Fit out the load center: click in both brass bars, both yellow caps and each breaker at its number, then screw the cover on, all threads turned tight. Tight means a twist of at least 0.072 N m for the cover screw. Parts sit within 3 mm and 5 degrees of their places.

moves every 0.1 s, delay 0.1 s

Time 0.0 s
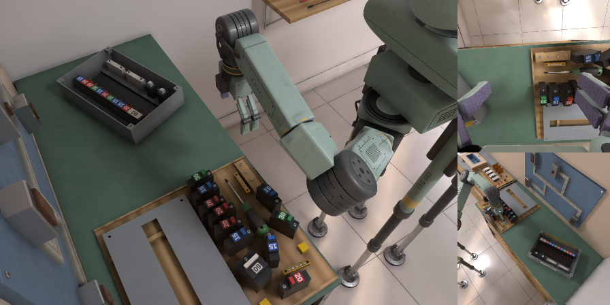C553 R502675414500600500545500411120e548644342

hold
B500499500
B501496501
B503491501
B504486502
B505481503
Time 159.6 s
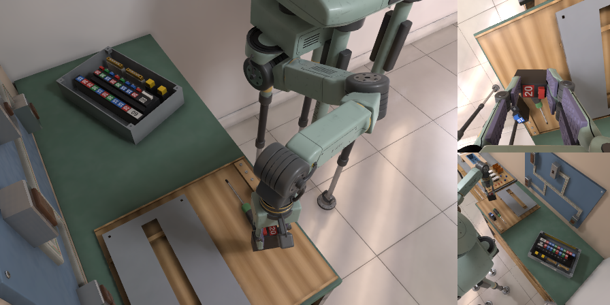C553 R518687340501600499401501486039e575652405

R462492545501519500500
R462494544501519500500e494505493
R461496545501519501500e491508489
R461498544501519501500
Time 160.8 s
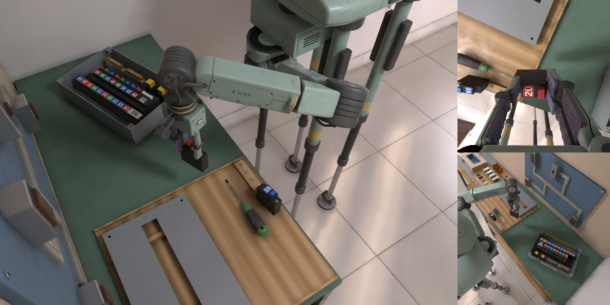C553 R471683396500600500422500562039e557649396

R461499546500519500500
R463500545500519500500
R462500544501519501500
R461500545501519501500
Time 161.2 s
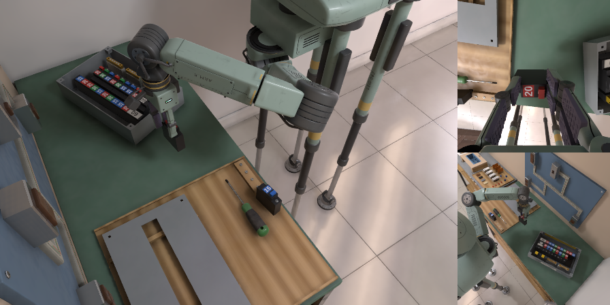C553 R455683414501600499441501581039e539646392

R461500545501518501500
R462500545500519500500
R461499545500519500500e440504506
R461499546500519501500e436513507
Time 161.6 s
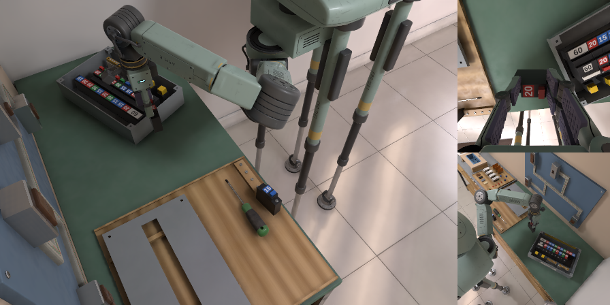C553 R439683432501600500465500594039e518643394

R462500544501519501500e441510512
R462500545500519501500e445502519
R461500545500519501500
R461500545500519501500
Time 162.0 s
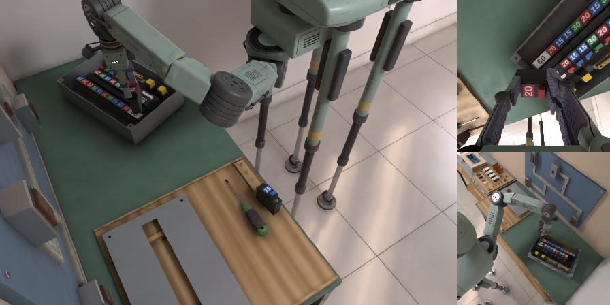C553 R424683451501600500491500600039e493646399

R462500544501518500500
R462499545501519501500
R462500544500519501500
R461500545500519501500
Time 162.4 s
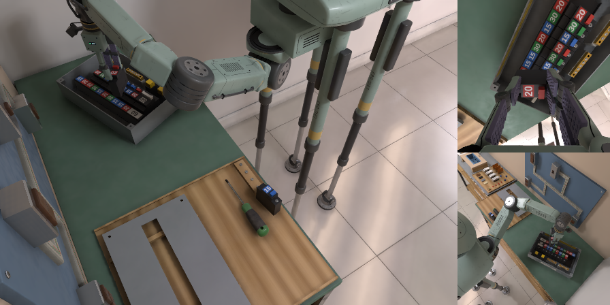C553 R408683470501600500518500598039e473646412

R461500545500519501500
R462500543500518501500
R462500543500518501500
R463502541500518501500
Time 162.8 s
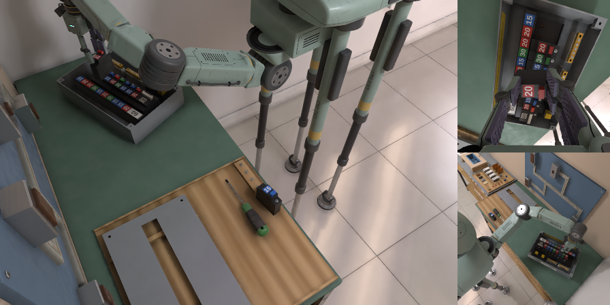C553 R392683488501600500544500590039e456648430

R472507531500514501500
R483511518500508501500
R492508507501503501500
hold
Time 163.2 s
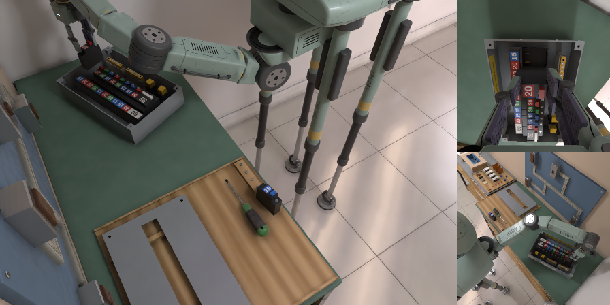C553 R381686502501600499561500580039e447651447

hold
hold
hold
R500510499
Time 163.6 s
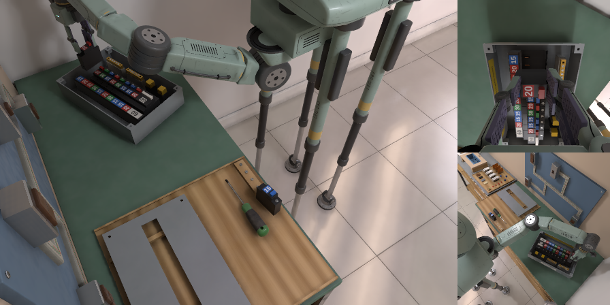C553 R380687502500600500561500579039e447651447

R500521499
R500537499
R501544499
R501539499
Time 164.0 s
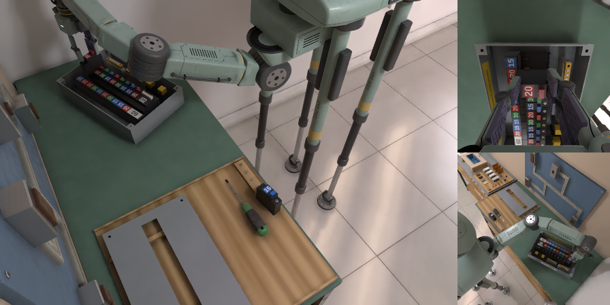C553 R380697502500600500561500579039e446655444

R501528499
R500518500
R500515500
R500513500
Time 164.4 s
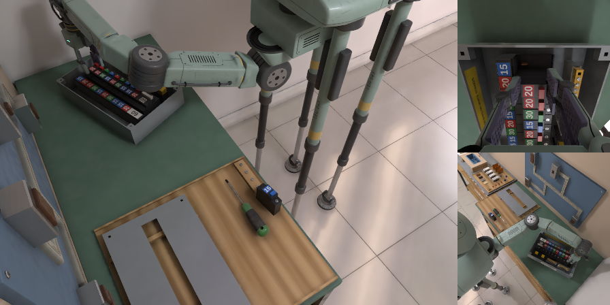C553 R380709502500600500561500579039e445661441

R500514499
R500515499
hold
R500510499
R500506499
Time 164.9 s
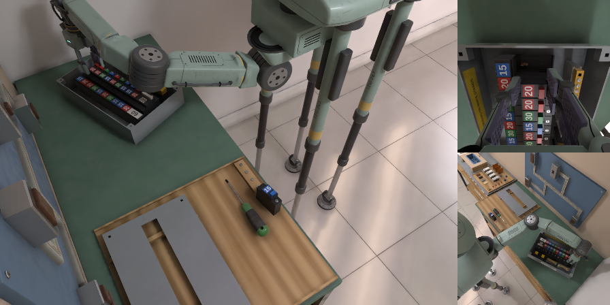C553 R380709502500600500561500579039e445661441

R500502499
R500499499
R500498499
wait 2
R500498499500501500510
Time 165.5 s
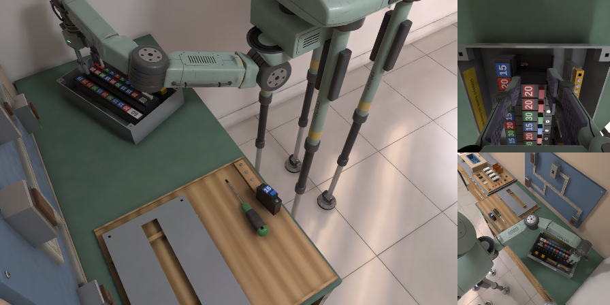C553 R380709502500600500561500579039e445661440

R500498499500501500509
hold
hold
hold
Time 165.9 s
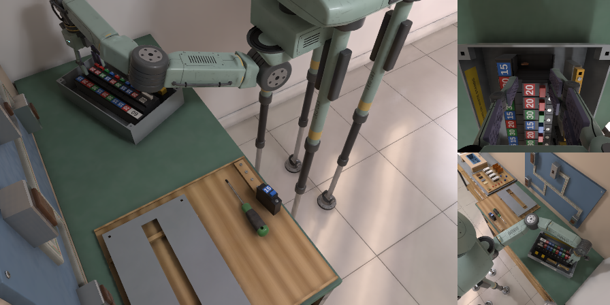C553 R380708502500600500562500579048e446661440

hold
R500495500
R501487499
R509480493500503500506
R521479483500507500500
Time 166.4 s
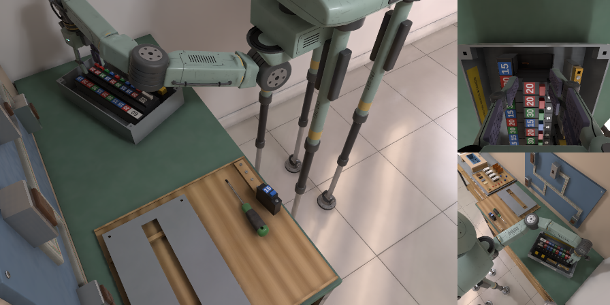C553 R380706502500600500562500579048e446660441

R532483472500511500500
R539490466500514500500
R543496464500516499500e528502454
R545499463500516499500e531506454
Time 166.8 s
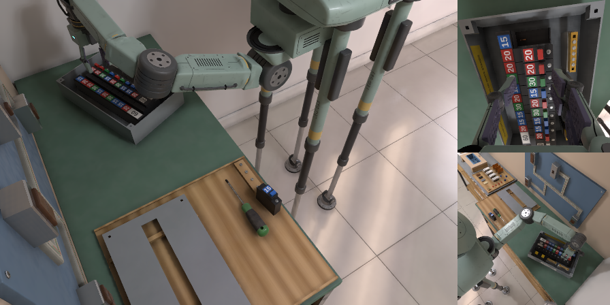C553 R392699492499600500572500570054e453656428

R545500462500516499500
R545500463499516499500
R545501463499516499500
R545501463500516499500e543502465
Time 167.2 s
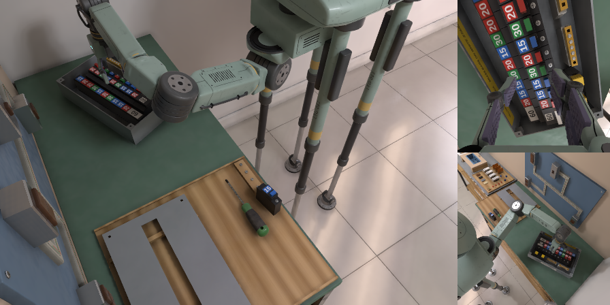C553 R410699477499600500586501552054e467658410

R544501462500515498500e549497467
R545500462500516498500
R544500464500516499500e552502474
R544501463500516499500e557501476
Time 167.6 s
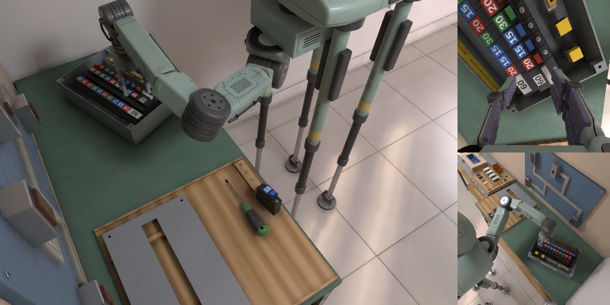C553 R430699460499600500596501529054e492660393

R544500463500515499500e562497481
R545500463500515499500e563500485
R544500463500516499500e565501490
R544500463500516499500e567503494
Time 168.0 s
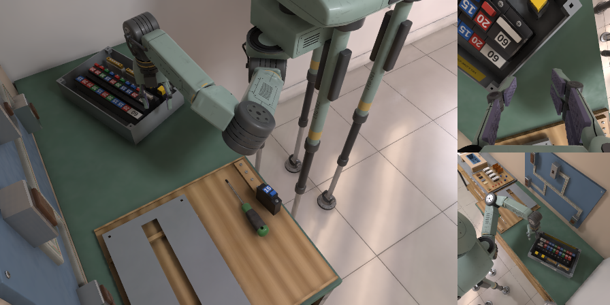C553 R446699447499600500599501510054e512659387

R545500462500516499500e572498502
R545500462500516499500e574495509
R544500463500516499500e572497514
R543500464499516499500e569497520
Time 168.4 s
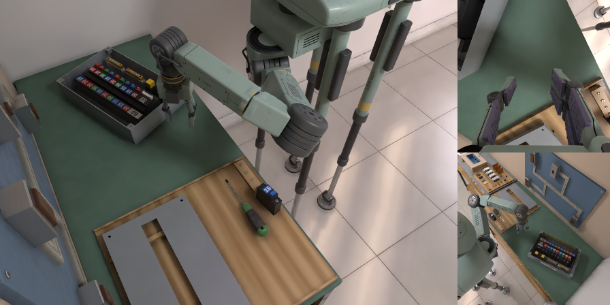C553 R465699431499600500599501488054e541659387

R544500463499516499500e566499525
R545500463500515499500e562500530
R544500463500515499500e558500533
R544500462500516499500e552500535
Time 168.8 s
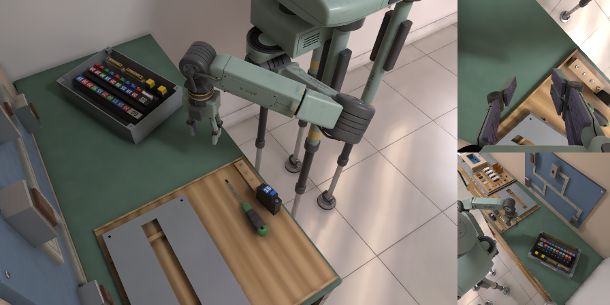C553 R482699417499600500594501466054e568660397

R544500462500516499500e547495539
R544500463500515500500e538498537
R544499463499515500500e533498536
R544500463499516499500e527507527
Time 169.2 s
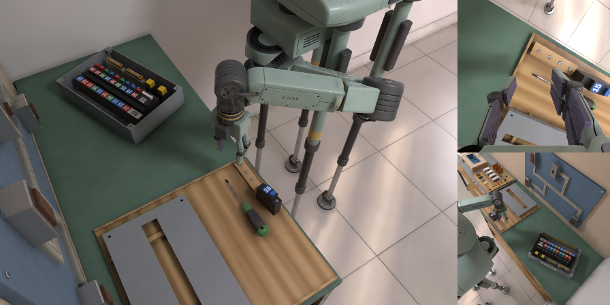C553 R500699401499600501584501446054e588659412

R542501464499516499500e521507523
R542502463499516500500e518506522
R537505469499513499500e513507516
R526509479499509499500e508516505
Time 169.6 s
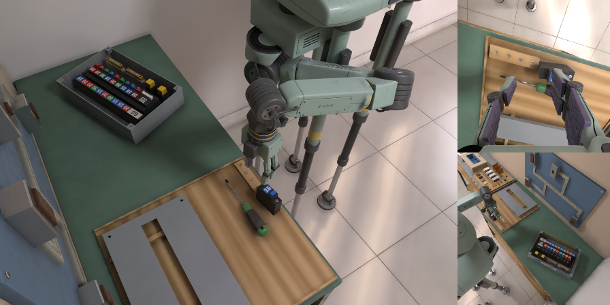C553 R518699387499600500570501429054e598662423

R512510488500505499500e504519497
R504506495e501512496
hold
hold
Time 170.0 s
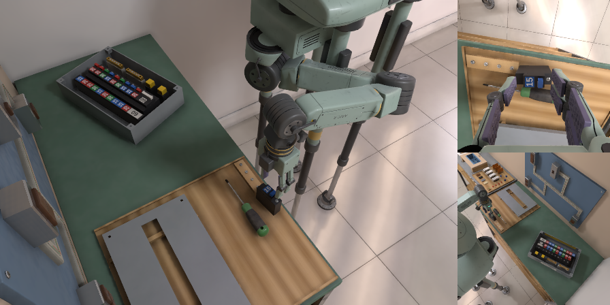C553 R526702380500600501564501423054e600668424

hold
R499509500
R499517500
R499520500
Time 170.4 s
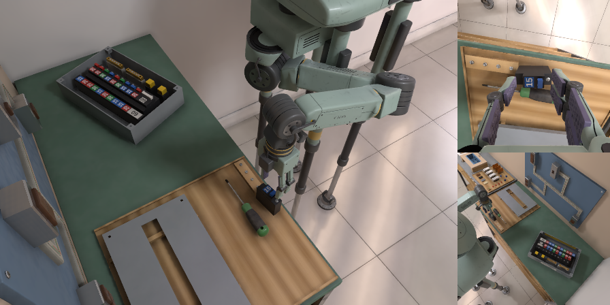C553 R525703381500600500564500423054e600669424

R500516500e502518497
R500509500
R500504500
hold
